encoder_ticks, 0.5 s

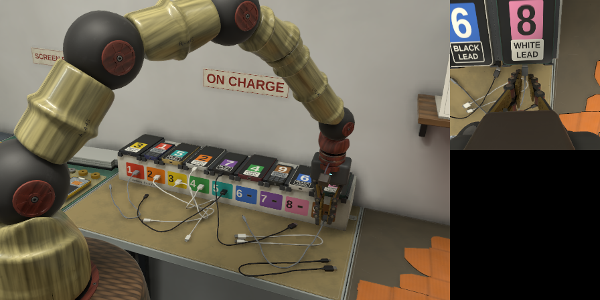R joints 41 37 30 67 6 40 -38, 584 -459 64, 12 -2 -99, -14 -99 0, 15. Torso joints 268. Base. Camera -448 -409 682, 89 20 -40, 23 -97 3
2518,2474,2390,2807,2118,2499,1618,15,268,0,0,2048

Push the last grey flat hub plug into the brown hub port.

2514,2486,2383,2794,2116,2507,1625,0,268,0,0,2048
